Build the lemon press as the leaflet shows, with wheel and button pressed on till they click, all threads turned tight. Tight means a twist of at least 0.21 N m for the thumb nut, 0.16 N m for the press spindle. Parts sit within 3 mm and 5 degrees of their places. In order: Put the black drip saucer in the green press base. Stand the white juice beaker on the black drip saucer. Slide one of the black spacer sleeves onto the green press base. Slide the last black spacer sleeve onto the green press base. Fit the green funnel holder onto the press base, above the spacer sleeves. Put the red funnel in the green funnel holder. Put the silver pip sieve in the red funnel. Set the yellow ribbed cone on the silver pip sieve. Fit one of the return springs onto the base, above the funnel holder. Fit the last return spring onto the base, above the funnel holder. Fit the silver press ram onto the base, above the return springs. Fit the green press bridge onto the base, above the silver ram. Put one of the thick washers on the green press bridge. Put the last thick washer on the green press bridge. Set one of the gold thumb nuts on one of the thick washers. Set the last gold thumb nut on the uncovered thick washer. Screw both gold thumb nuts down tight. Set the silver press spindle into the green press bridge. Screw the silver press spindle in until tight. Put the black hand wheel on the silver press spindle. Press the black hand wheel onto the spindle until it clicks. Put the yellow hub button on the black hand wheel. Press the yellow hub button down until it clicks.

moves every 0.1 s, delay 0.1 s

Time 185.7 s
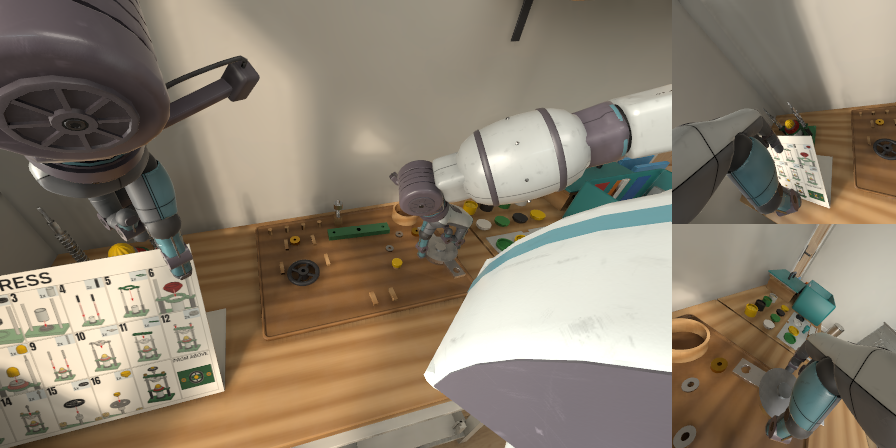C542 R561639387501600501595499531055t521508653i522610655m509556578e628531344 L443566312500600499579500439046t521488653i521397655m508446593e375496225 E448542

R458461505500486500500e493508509
R450464505500484500500
R445468505500482500500
R443472503500481500500
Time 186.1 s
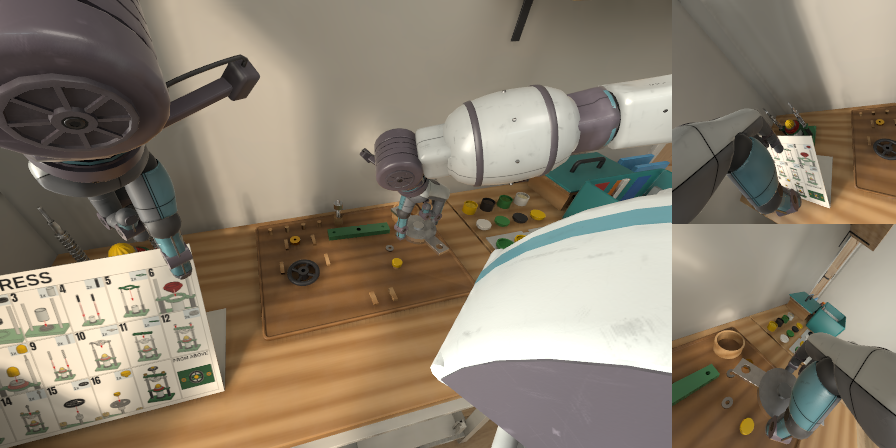C542 R543622389500600501586499551055t521508653i522610655m509556578e625534347 L443565312500600499579500439046t521488653i521397655m508446593e375496225 E448542

R442474501500480500500
R443475500500479500500
R443476499500478500500
R444478498500478501500
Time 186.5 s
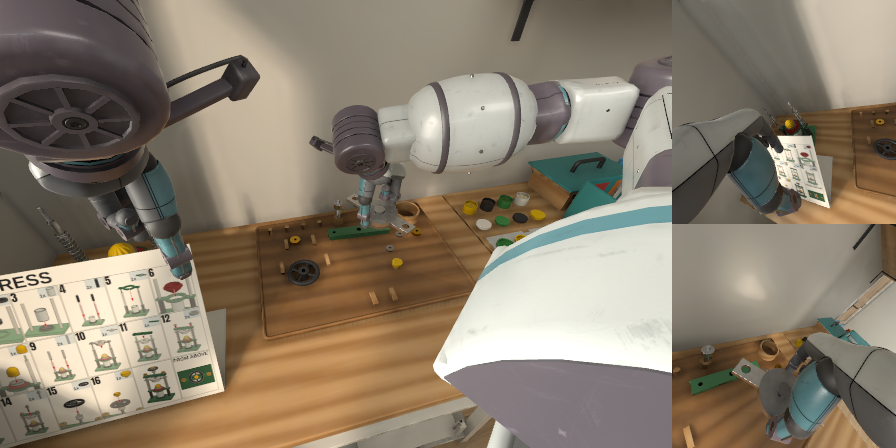C542 R518611389501600501567499575055t521508653i522610655m509556578e613541358 L443565312500600499579500439046t521488653i521397655m508446593e375496225 E448542

R444479497500478501500
R444479497500478501500
R444479495500479501500e466509519
R444479494500479501500e463507518
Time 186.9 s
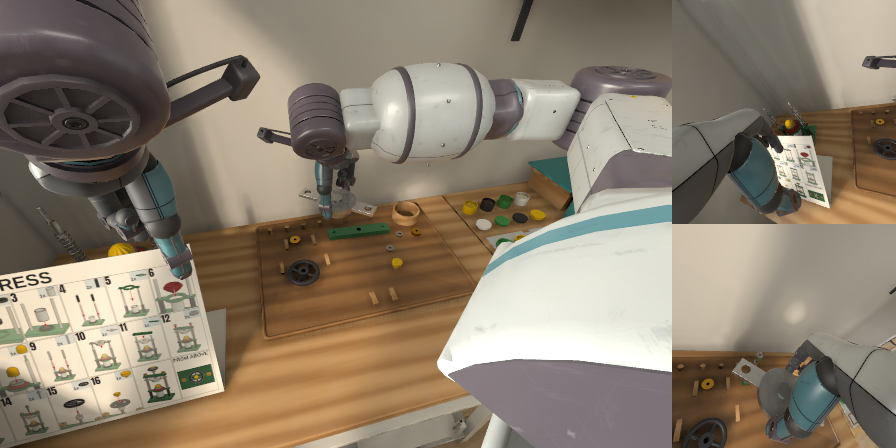C542 R493601387501600501539499592055t521508653i522610655m509556578e599547367 L443565312500600499579500439046t521488653i521397655m508446593e375496225 E448542

R443478494500478501500e461505517
R442479492500478500500e460505517
R441478492500479501500e457503515
R441478491500481501500e457502514
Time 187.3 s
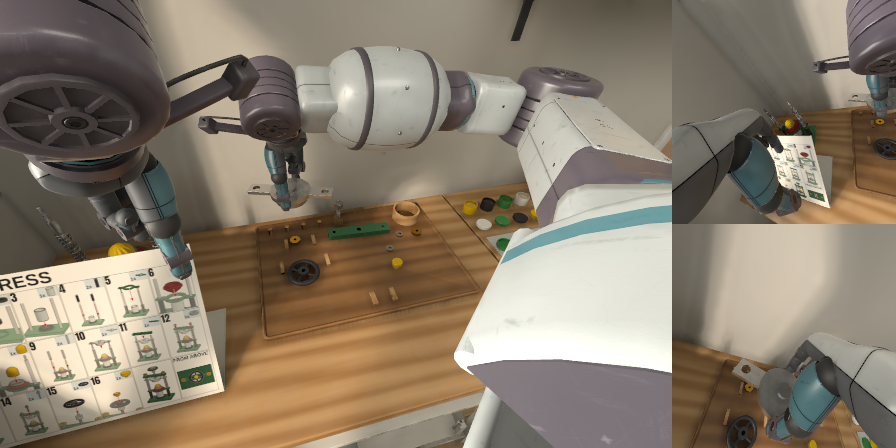C542 R471593385501600501511499599055t521508653i522610655m509556578e581549375 L443565312500600499579500439046t521488653i521397655m508446593e375496225 E448542

R441478491500482501500e454501512
R441480490500483501500e452501510
R441480489500485501500e449499508
R441481488500488501500e449498507
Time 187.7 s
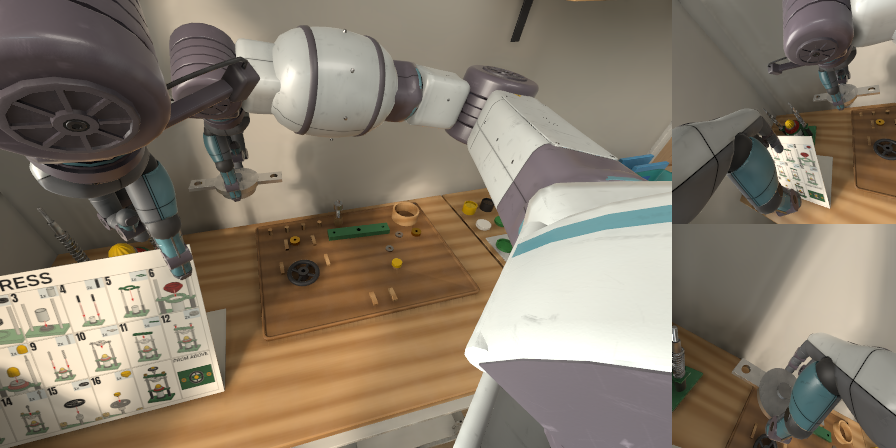C542 R442583380501600501480500598055t521508653i522610655m509556578e560550380 L443566313500600499579500439046t521488653i521397655m508446593e375496225 E448542

R441480488500492501500e444497504
R441480488500496501500e441496501
R440481487e438494497
R440484486e436493493
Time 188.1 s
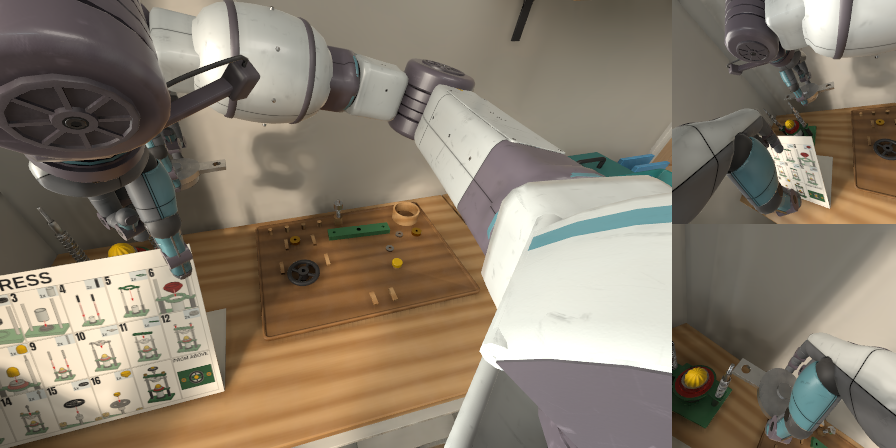C542 R416575375501600500470500595055t521508653i522610655m509556578e535549382 L443565312500600499579500439046t521488653i521397655m508446593e375496225 E448542

R440485486e438492490
R441489487e441493487
R444494488e447494485
R451500489e455497485
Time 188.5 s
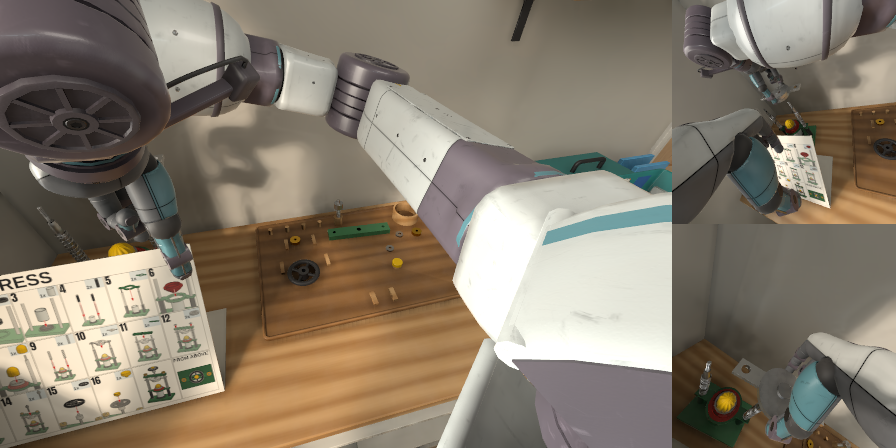C542 R390569369501600500470501595055t521508653i522610655m509556578e507545378 L443565312500600499579500439046t521488653i521397655m508446593e375496225 E448542

R464509492e469503488
R477517496t502521499e481507492
R489518500e494508497
R498516501
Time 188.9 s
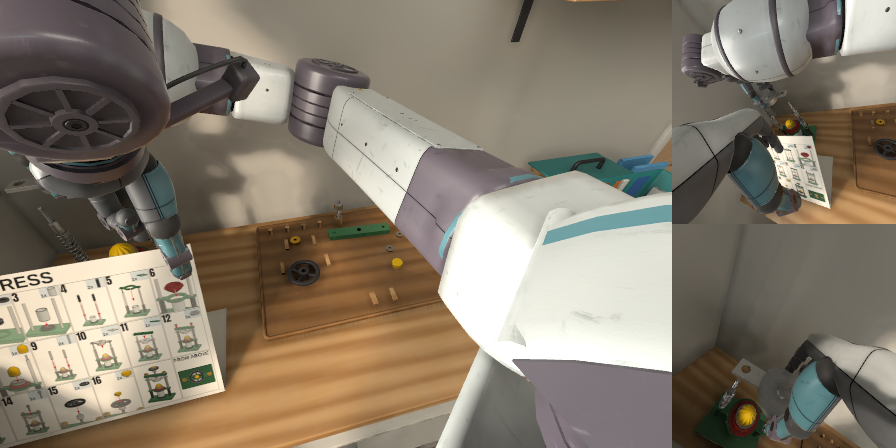C542 R376574366501600500470500595055t522508653i522610655m509556578e492546372 L443566313500600499579500439046t521488653i521397655m508446593e375496225 E448542

R501508501
hold
R500500499
hold
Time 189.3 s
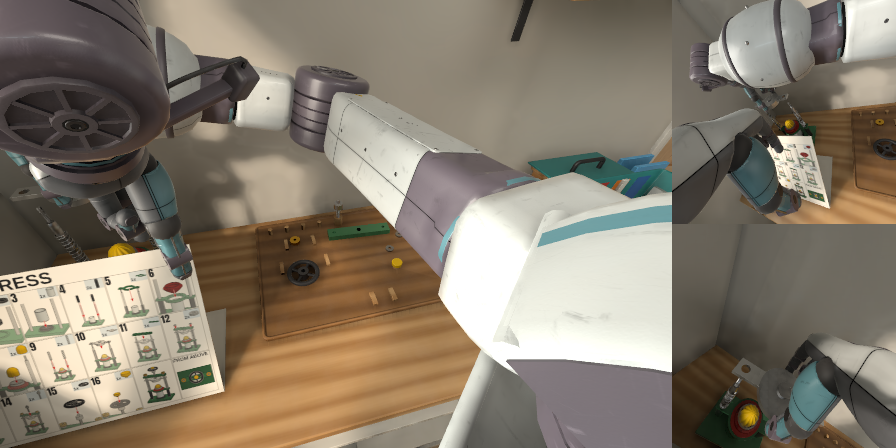C542 R376577366500600500470500596055t522508653i522610655m509556578e492548372 L443566312500600499579500439046t521488653i521397655m508446593e375496225 E448542

hold
hold
R501500501
R501501501500499501500
hold
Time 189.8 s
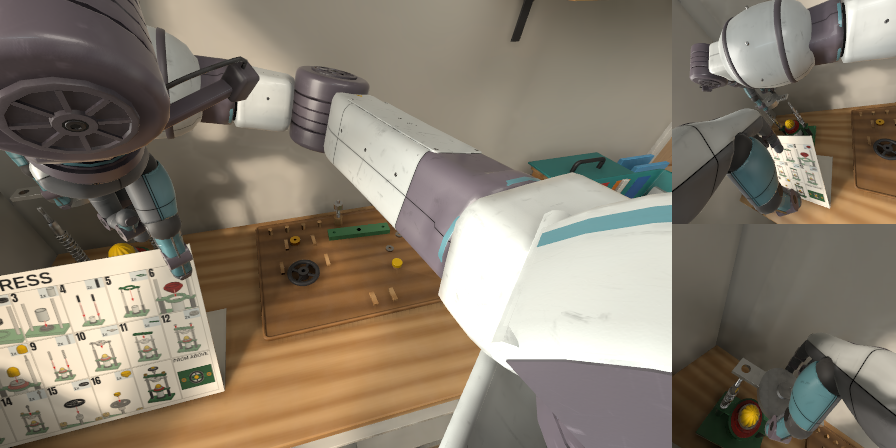C542 R376578366500600500470500596055t522508653i522610655m509556578e492548372 L443566312500600499579500439046t521488653i521397655m508446593e375496225 E448542

R500500500
R500504500
R500509500
R500514500
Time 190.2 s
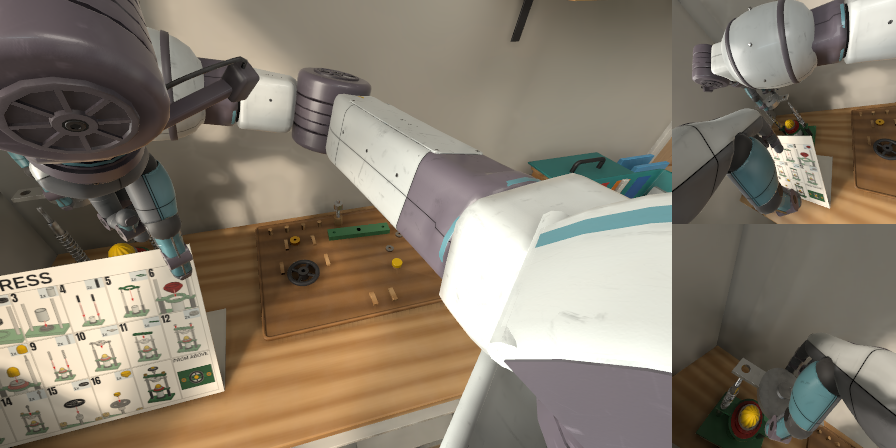C542 R376579366499600500470499595055t522508653i522610655m509556578e493549372 L443566312500600499579500439046t521488653i521397655m508446593e375496225 E448542

R500515500
R501517500
R501516500
R500513500e501504500
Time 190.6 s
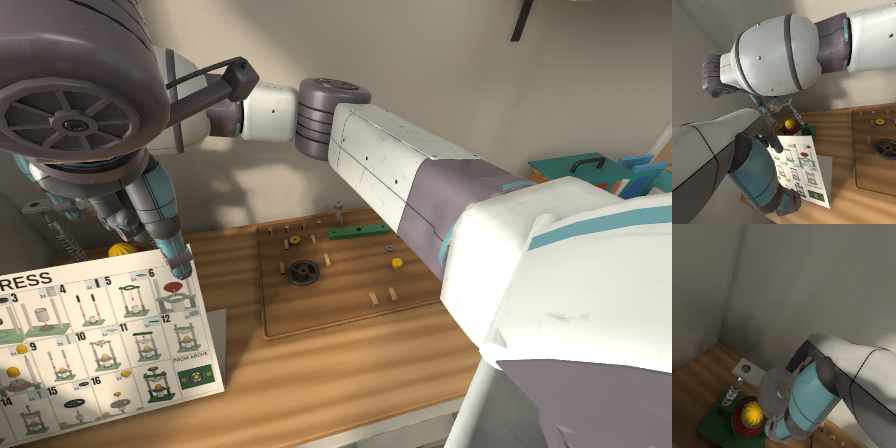C542 R376586366499600500469499595055t522508653i522610655m509556578e494553372 L443566312500600499579500439046t521488653i521397655m508446593e375496225 E448542

R500510500e500502500
R500506500e500502500
Re500501500
hold
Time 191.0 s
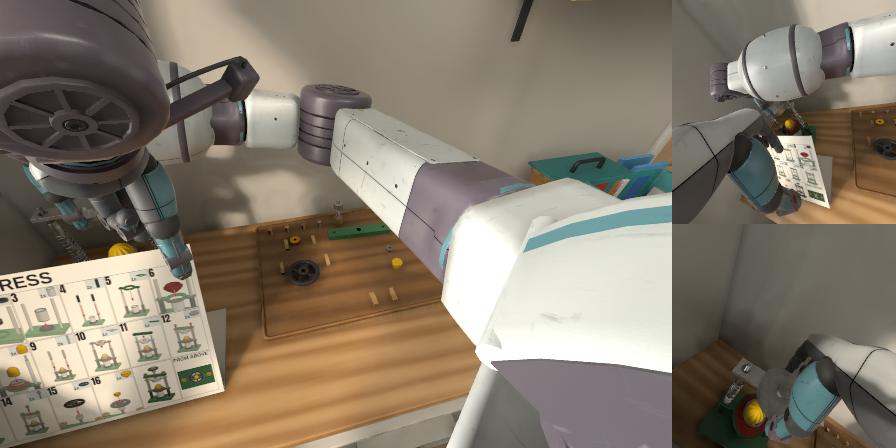C542 R376591366499600500470499595055t522508653i522610655m509556578e494555372 L443566312500600499579500439046t521488653i521397655m508446593e375496225 E448542

hold
R501506499
R501514499
R500519500
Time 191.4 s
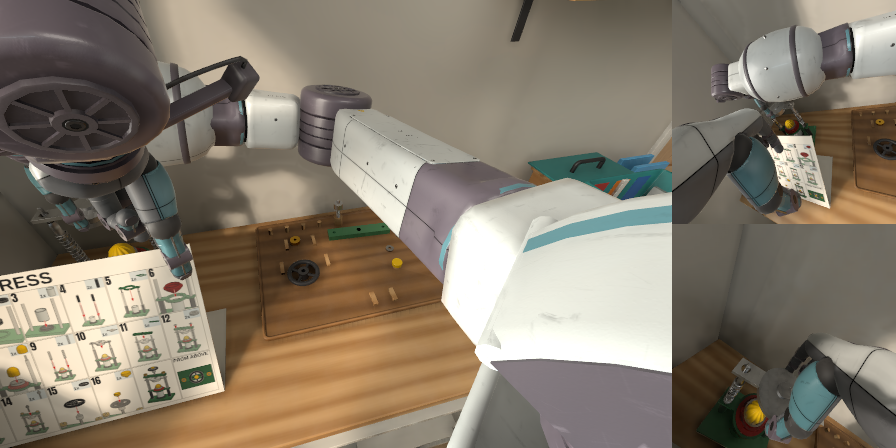C542 R376592366499600500470499595055t522508653i522610655m509556578e494555372 L443566312500600499579500439046t521488653i521397655m508446593e375496225 E448542

R500519500
R500516499
R500511499t501515500i501484500
R500504500500500499500t500505500i500495500
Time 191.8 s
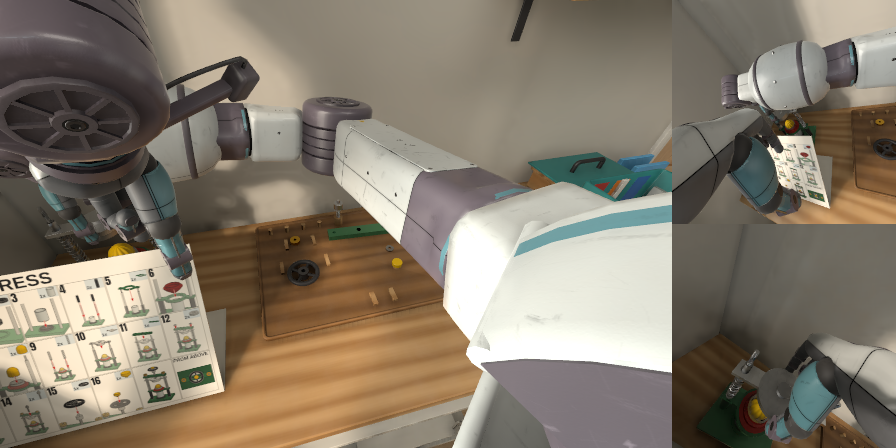C542 R376600366500600500470500595055t522508653i522610655m509556578e495560372 L443566312500600499579500439046t521488653i521397655m508446593e375496225 E448542

R500501500t500499500i500501500
hold
Rt500499500
Rt500499500i501500500
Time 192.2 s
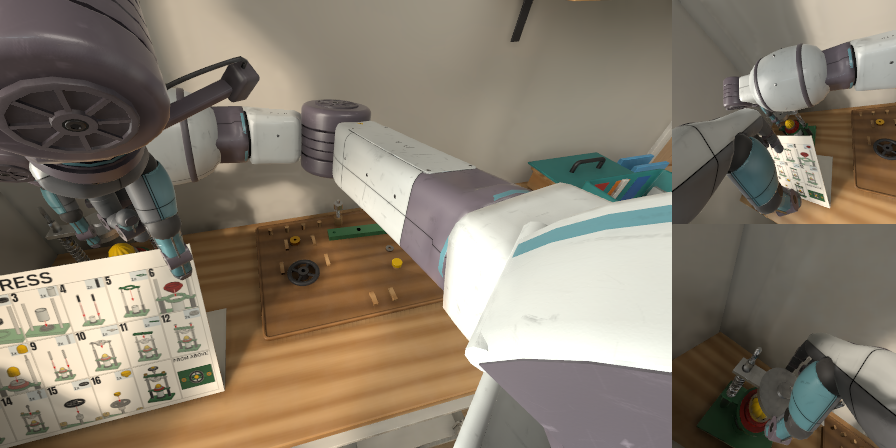C542 R376601366500600500469500595058t522506653i521612654m509556578e495560372 L443566312500600499579500439046t521488653i521397655m508446593e375496225 E448542

Rt500497500i500502500
Rt500492500i500507500m500499504
Rt500493500m500498509
Rt500496500i500502500m500498509
Rm500500508
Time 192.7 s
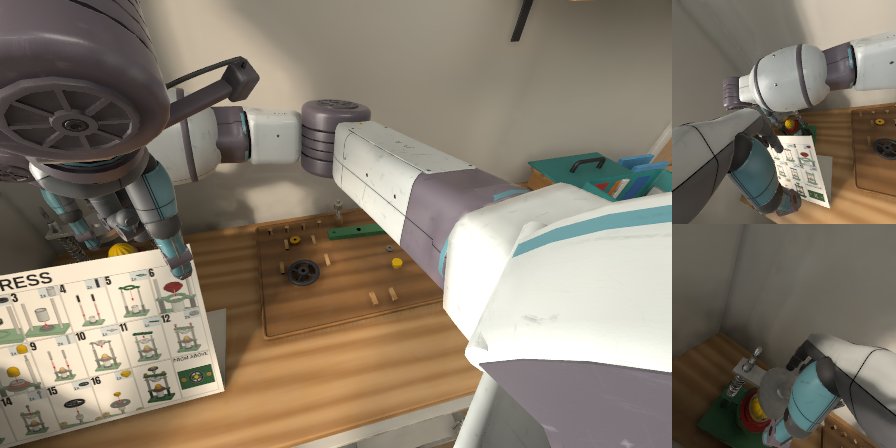C542 R376601366500600500470500595068t522498653i521619654m509554585e495560372 L443566312500600499579500439046t521488653i521397655m508446593e375496225 E448542

Rm500500506
hold
hold
R500492500e500493501 L500509500
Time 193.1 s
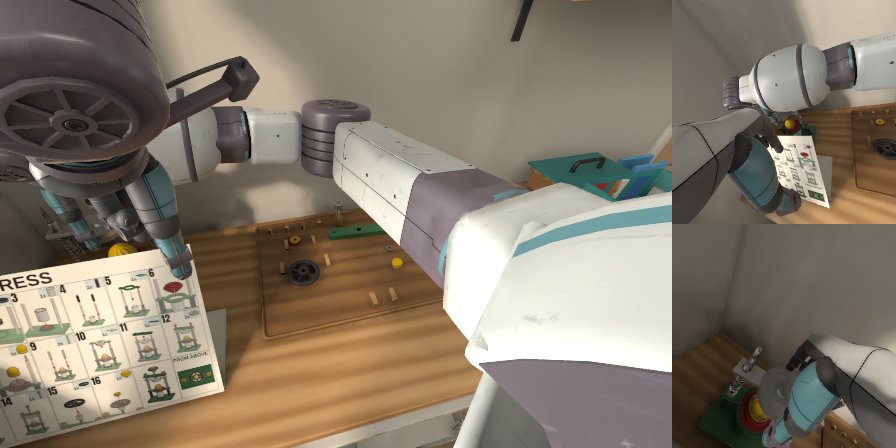C542 R376601366500600500470500595067t522498653i521618654m509554592e495560372 L443566312500600499579500439046t521488653i521397655m508446593e375496225 E448542

R500483500e498489501 L500519500
R502475500e500487502 L500526500
R506473501e503488503 L500530500501501500500
R516475504500501500500e513489506 L500531501
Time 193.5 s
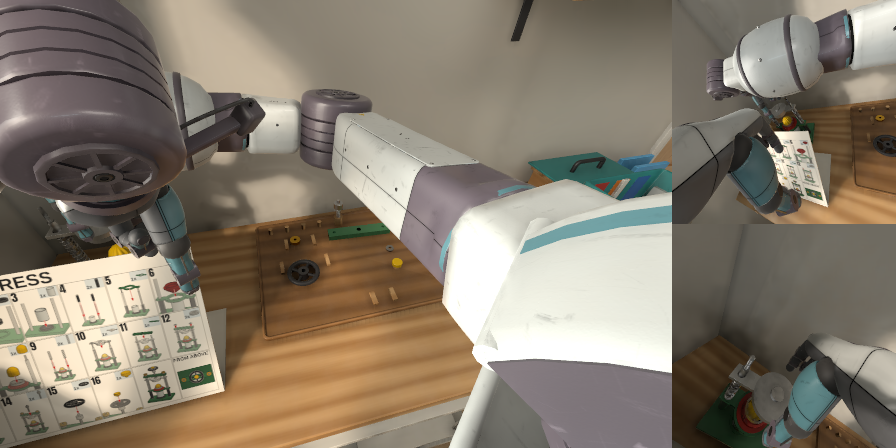C542 R377593366500600500470500595067t522498653i521618654m509554592e495556372 L443574312500600499579500438046t522488653i521397655m508446593e374500227 E448542

R528482506e525492510 L500530501
R543491510500501500500e538498513 L500525501
R555498514t500502500i500498500e551501515 L500520500
R559503516499501500500t500505500i500494500e558502514 L501510500
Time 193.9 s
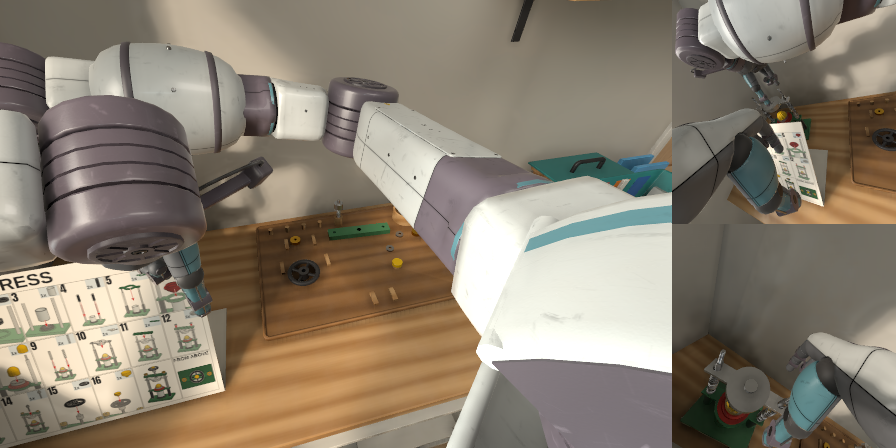C542 R391587370500600501471499596067t522498653i521617655m509554592e505553376 L443586313500600500578500438046t521488653i521397655m508446593e373507230 E448542

R560508516499502500500t500508500i500491500e561502511 L501504500
R560512516t500510500i500490500
R559514516500502499500t500510500i500490500
R558517516499502499500t500511500i500490500
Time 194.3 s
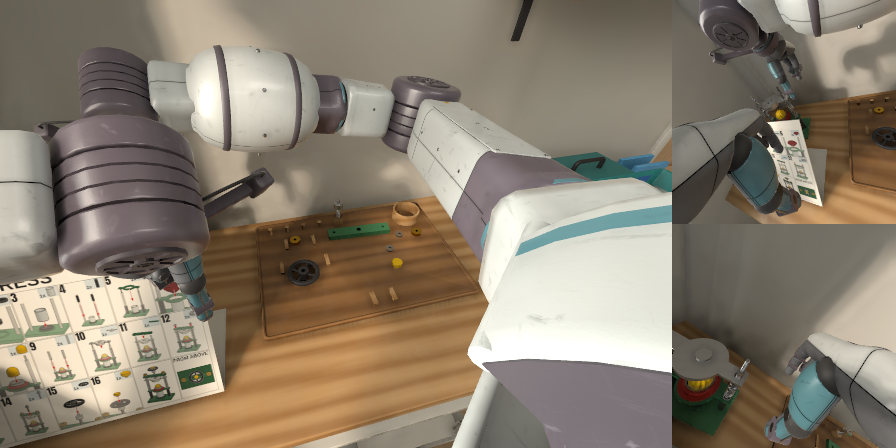C542 R417590377499600501473499596052t522508653i522606655m509554592e531554381 L443588313500600500578500438046t521488653i521397655m508446593e373508230 E448542

R557518517499502499500t500510500i500489500e563499497
R558519518500502499500t499510500i500490500e564495494
R557519518500502499500t499508500i500495500
R556520518499502500500t500502500i500497500
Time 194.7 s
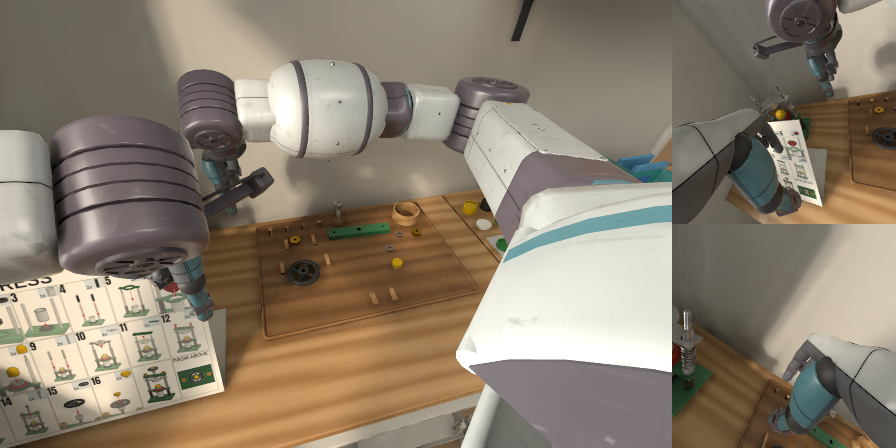C542 R442598384500600501476499597033t521521653i522593655m509554592e559554380 L443588313500600500578500438046t521488653i521397655m508446593e373508230 E448542

R555520519499502500500t500502500
R555522519500502500500i500497500
R554523520500502500500t500508499i501491499m500500498
R553525521500502500500t500501500i500499500m500500501
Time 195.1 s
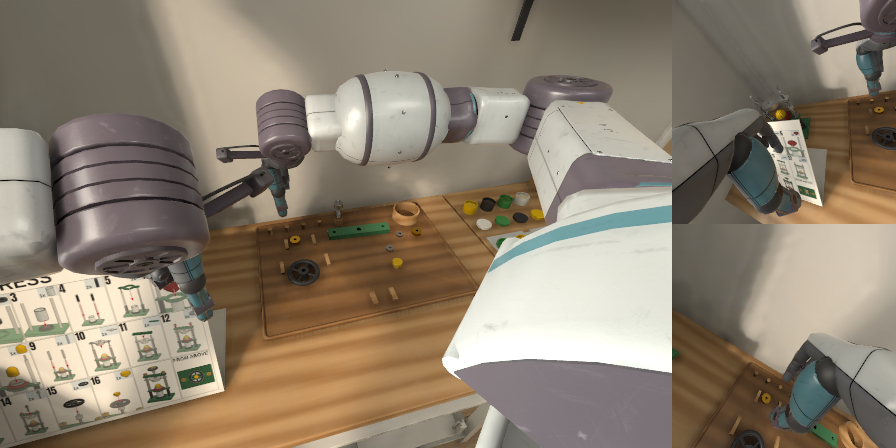C542 R466607392500600501478499598028t521524653i522591655m509554592e585551373 L443588313500600500578500438046t521488653i521397655m508446593e373508230 E448542

R553526521500502500500i499503500
R552527522500502500500t500498500i499504500
R550528523500502500500i500502500
R548530525
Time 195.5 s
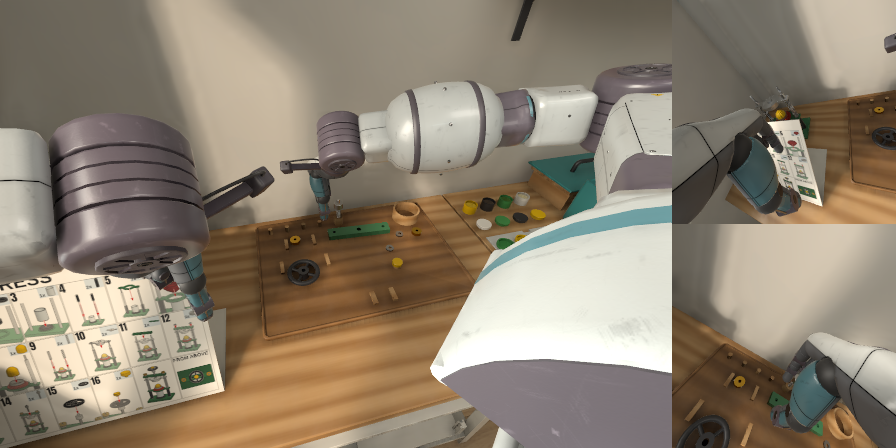C542 R489619402500600501481499598027t521525653i522591654m509554593e606545363 L443588313500600500578500438046t521488653i521397655m508446593e373508230 E448542

R545533526500501500500
R539534525500501500500
R532533523500501500500
R523531519
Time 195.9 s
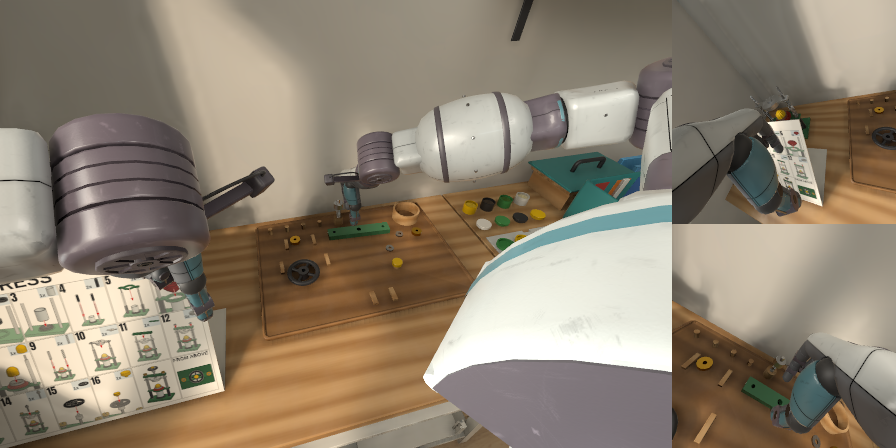C542 R507633413500600500482500598027t521525653i522591654m509554593e616539355 L443588313500600500578500438046t521488653i521397655m508446593e373508230 E448542

R514528514501501500500
R506522508
R502517503
R500509501
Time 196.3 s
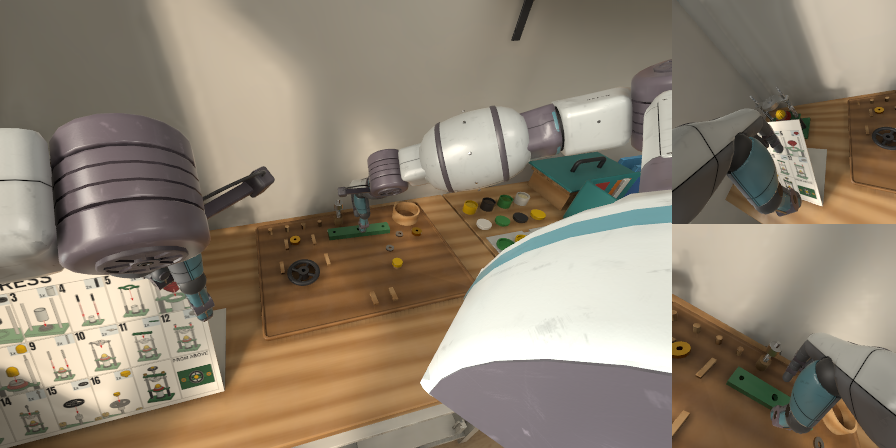C542 R513644418500600501483499599027t521525653i522591654m509554593e616539355 L443588313500600500578500438046t521488653i521397655m508446593e373508230 E448542

hold
hold
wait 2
R499509500
R499517500t500502500i500499500
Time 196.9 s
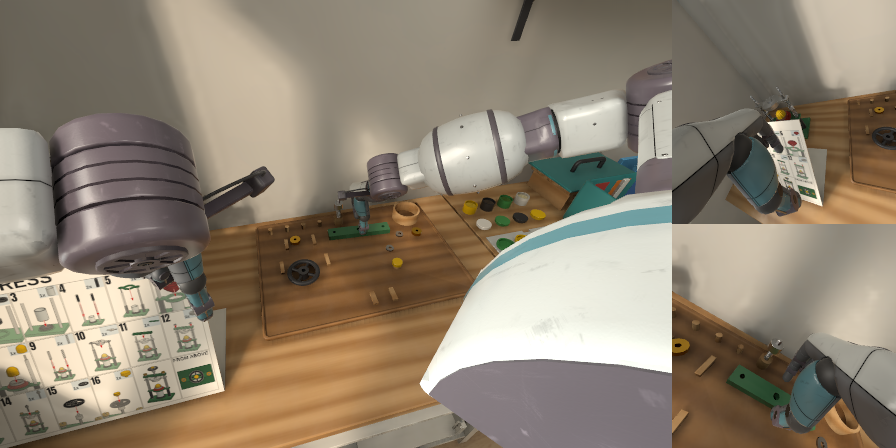C542 R513646419500600501483499599027t521525653i522591654m509554593e615540356 L443588313500600500578500438046t521488653i521397655m508446593e373508230 E448542

R500517500t500505500i500496500 L500500500
R500512500t500508500i500492500
R500506500t500510500i501490500
Rt500510500i501489500
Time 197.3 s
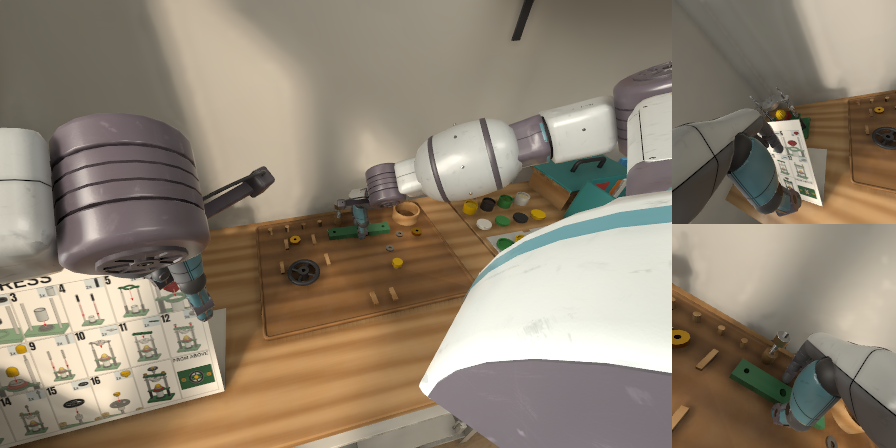C542 R512652418500600501483499599021t521530653i522587655m509554593e613542358 L443588313500600500578500438046t521488653i521397655m508446593e373508230 E448542

Rt501500500i500499500
Rt501505498i501494498m500500498
Rt501512496i502487496m500499496
Rt502518495i503482495
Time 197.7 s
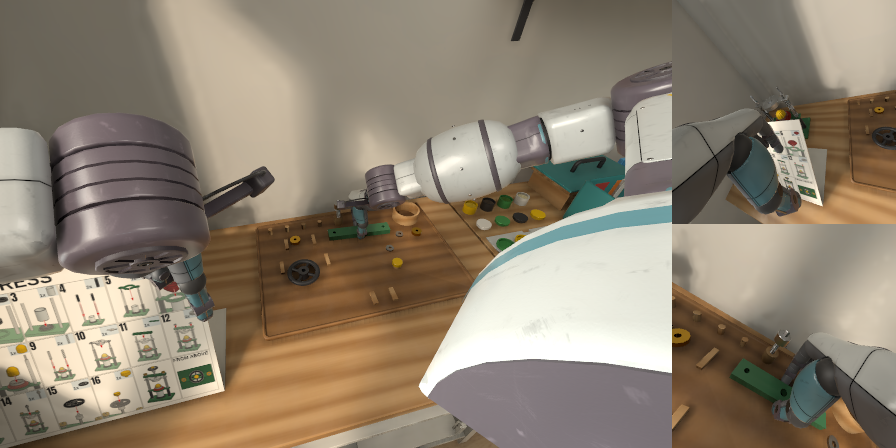C542 R512652419500600501483499599016t521533653i523584655m509554593e613542358 L443588313500600500578500438046t521488653i521397655m508446593e373508230 E448542

R500500500i502484496m500500496
Rt501518495i502483495m500500496
Rm500500496
Rm500500496
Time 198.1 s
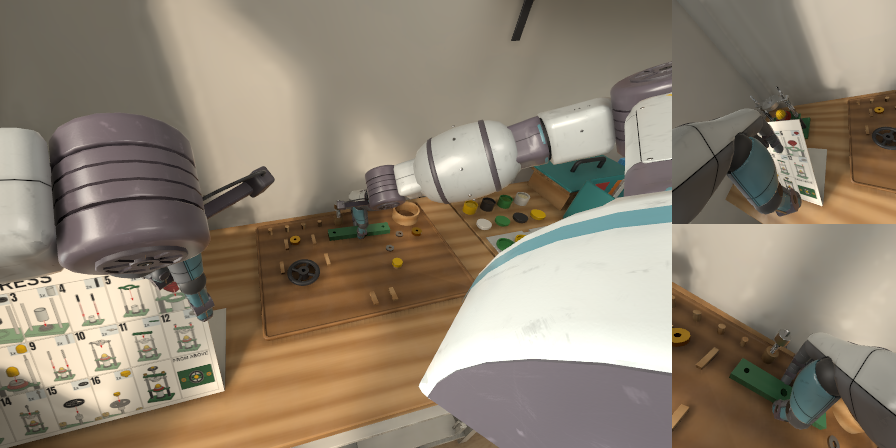C542 R512653418500600501483499599014t522534653i523582654m509554588e613542358 L443588313500600500578500438046t521488653i521397655m508446593e373508230 E448542

hold
Rm500500496
R500496500
R500488500m500501497
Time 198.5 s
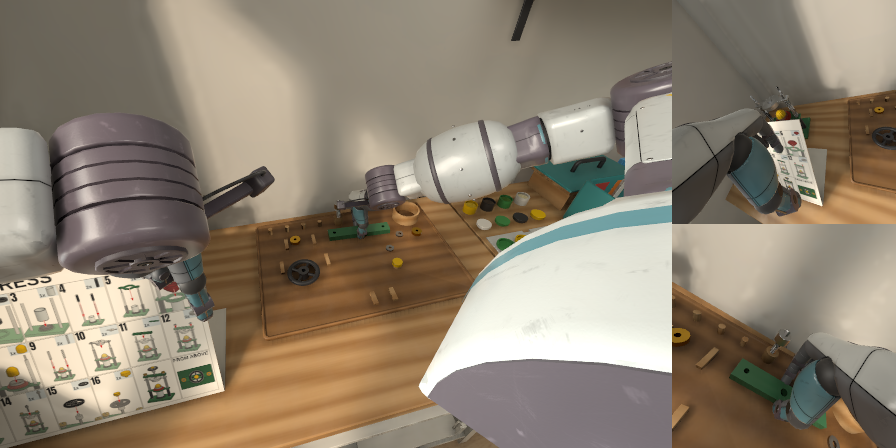C542 R512653418500600501483499599014t521534653i523582654m509554583e613542358 L443588313500600500578500438046t521488653i521397655m508446593e373508230 E448542

R499478499
R498470497e510494493
R491462491t502518496m500501498e510497493
R481457485500499500500e504497496
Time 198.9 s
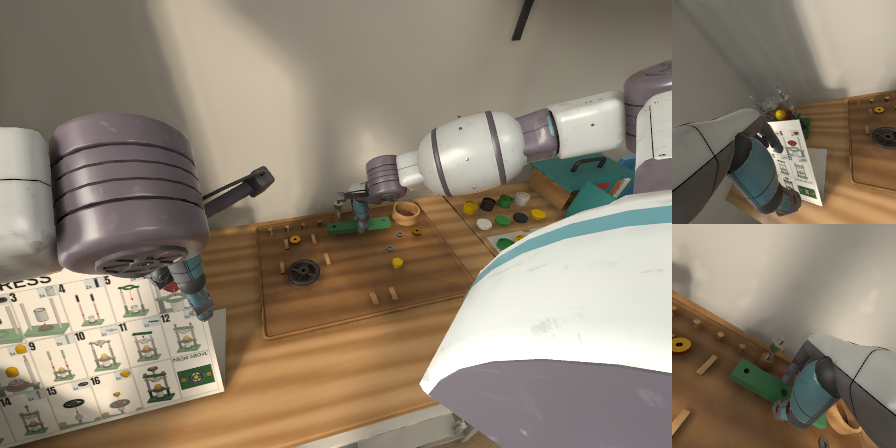C542 R512645418500600501483499599014t521534653i523582654m509555580e615540356 L443588313500600500578500438046t521488653i521397655m508446593e373508230 E448542

R471456480
R462458477499499499500
R454459479499498500500
R451461481
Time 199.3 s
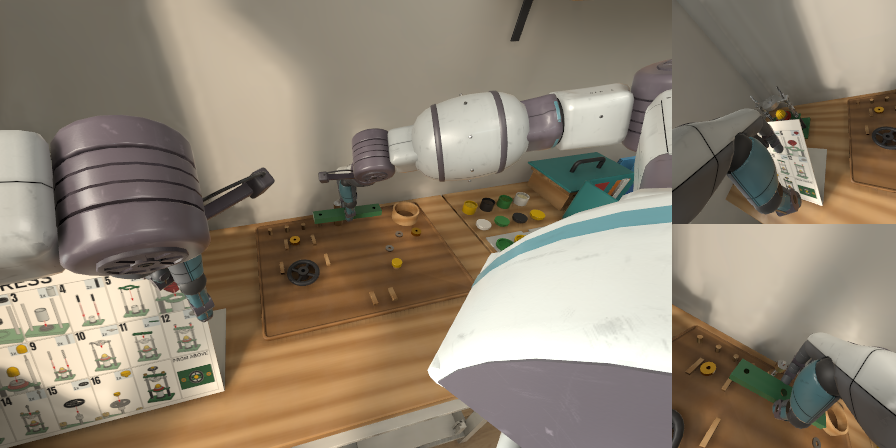C542 R501627410500600501483499598015t521534653i523582654m509555578e614541357 L443588313500600500578500438046t521488653i521397655m508446593e373508230 E448542

R450462483500499500500
R448463484500498500500
R447465485
R447466486500498499500e450510525
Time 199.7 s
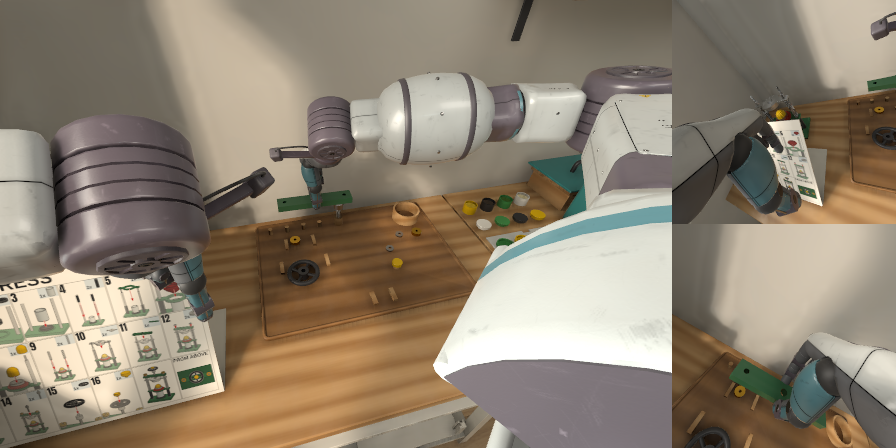C542 R479610402499600501480499598015t521534653i523582654m509555578e600547366 L443588313500600500578500438046t521488653i521397655m508446593e373508230 E448542

R446466487500498499500
R445466487500498500500
R445469485
R445469486500498500500
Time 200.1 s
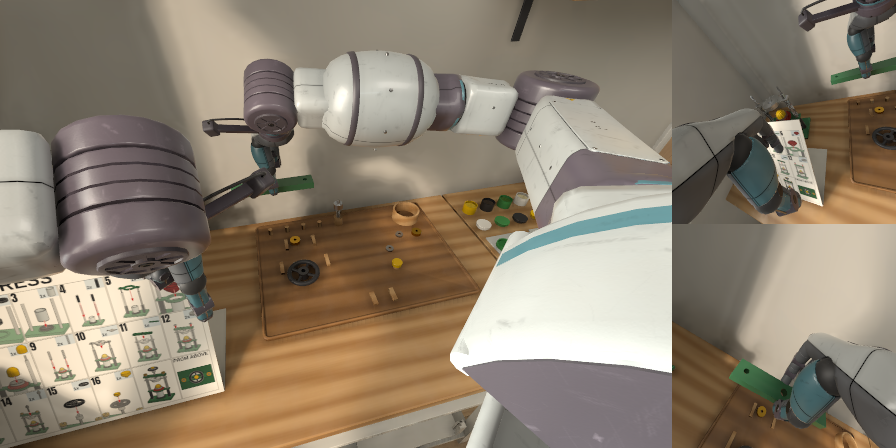C542 R459597397500600501478499598015t521534653i523582654m509555578e577551376 L443588313500600500578500438046t521488653i521397655m508446593e373508230 E448542

R445470485500498500500e439498512
R445471484500498500500e439494509
R444473482501498501500e439494506
R443476481501498500500e437494502
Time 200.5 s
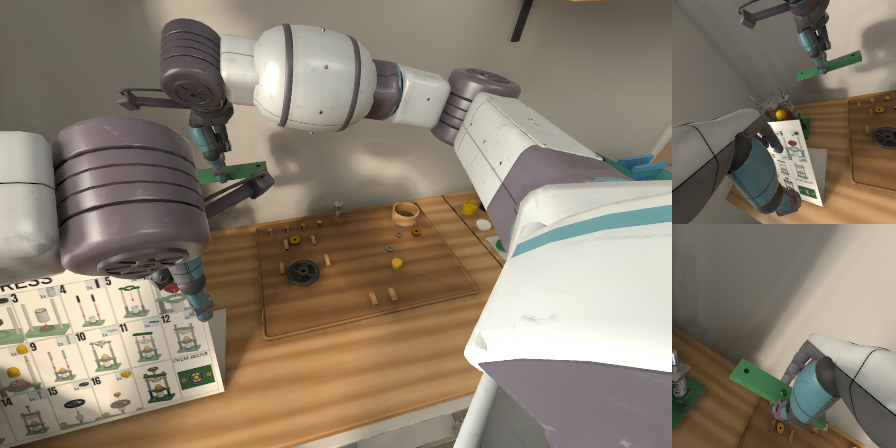C542 R432583390500600500475500597015t521534653i523582654m509555578e551551381 L443588313500600500578500438046t521488653i521397655m508446593e373508230 E448542

R443476481500498500500e436492498
R443477479e439491495
R443484477501499501500e441493492
R442486476501499501500t503518495e440492488
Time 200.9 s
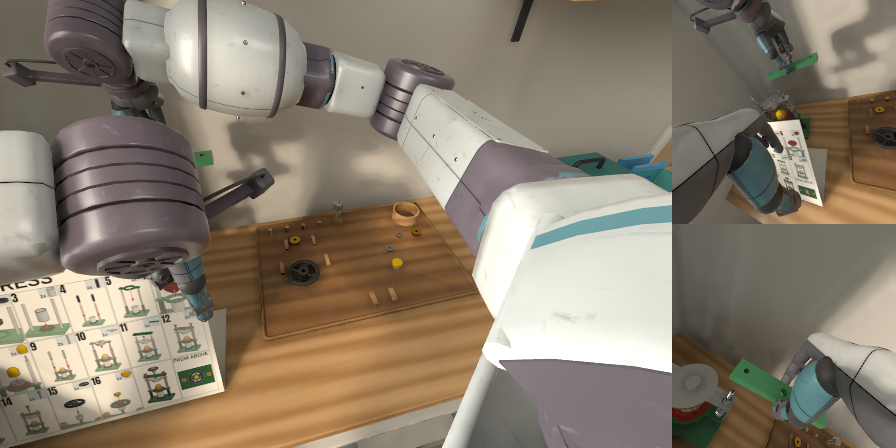C542 R407573381500600499473501596015t521534653i523582654m509555578e523548381 L443588313500600500578500438046t521488653i521397655m508446593e373508230 E448542

R445492475e443494485
R451501475500499500500e453498485
R462510480
R475517486501499501500
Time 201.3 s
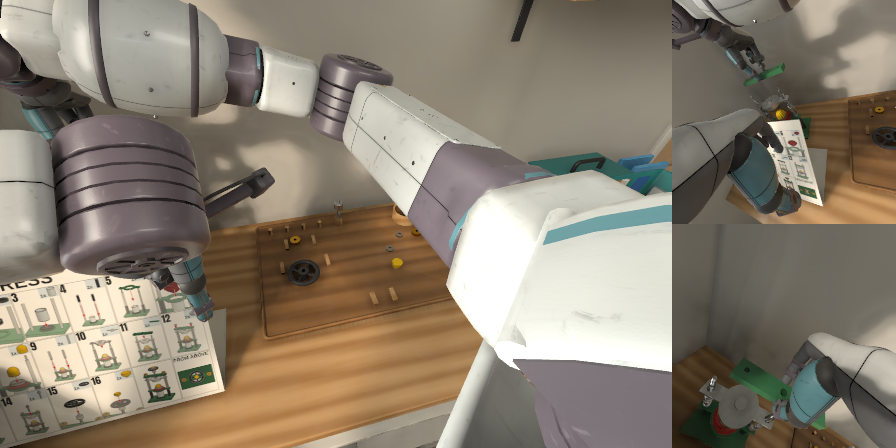C542 R383570370500600499471501596015t522534653i523582654m509555578e499545375 L443588313500600500578500438046t521488653i521397655m508446593e373508230 E448542

R487520493
R495518498
R500513499
R501505499
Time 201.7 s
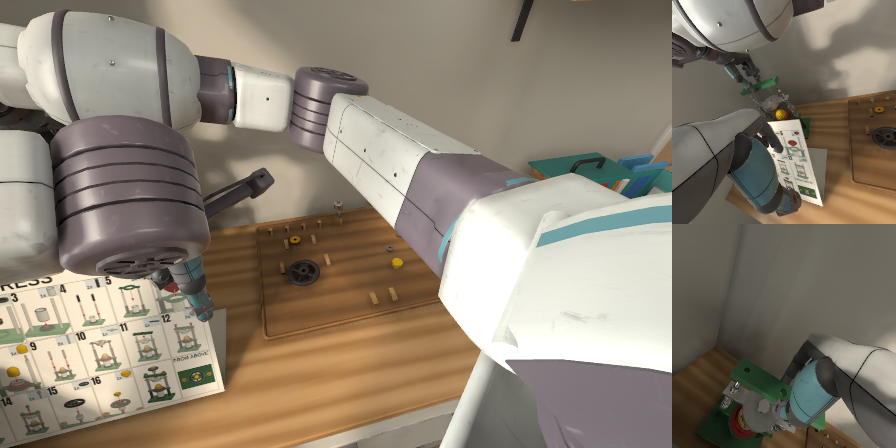C542 R375578366500600500471500596015t522534653i523582654m509555578e492549372 L443588313500600500578500438046t521488653i521397655m508446593e373508230 E448542

hold
hold
hold
hold
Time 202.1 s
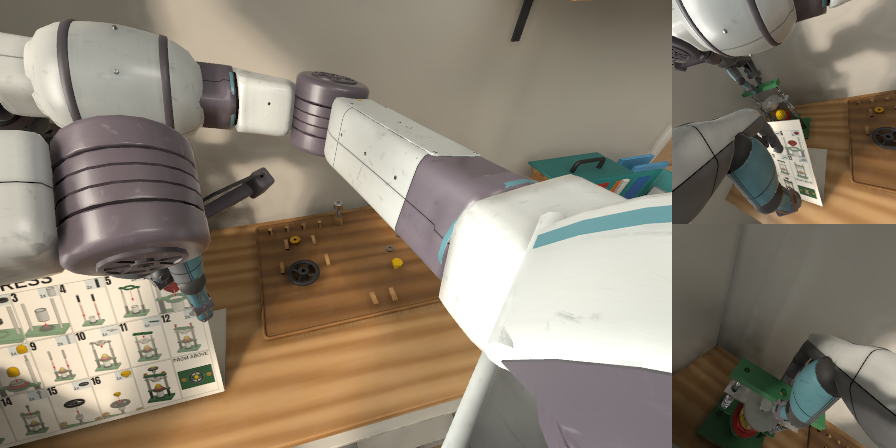C542 R375579366500600500471500596015t522534653i523582654m509555578e492550372 L443588313500600500578500438046t521488653i521397655m508446593e373508230 E448542

R500500501500500499500
R499501501
R499500500500500499500
R500500500
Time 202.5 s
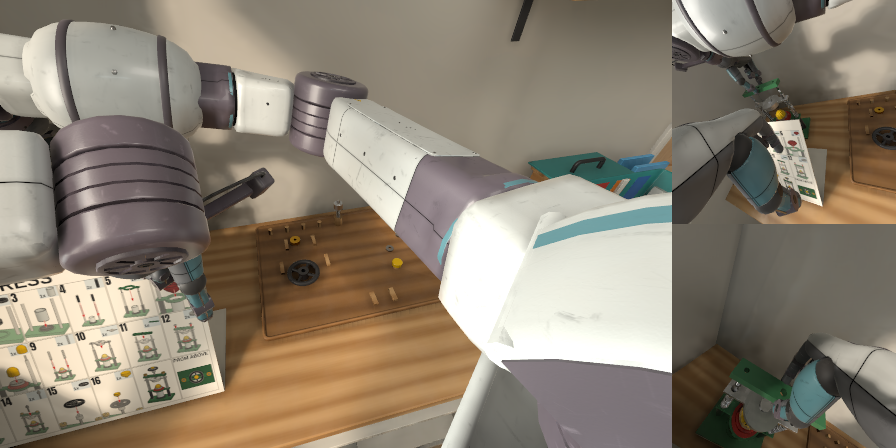C542 R375580366501600500471500596015t522534653i523582654m509555578e492550372 L443588313500600500578500438046t521488653i521397655m508446593e373508230 E448542

R501503500
R501507500
R500508500
R500506500e502499501
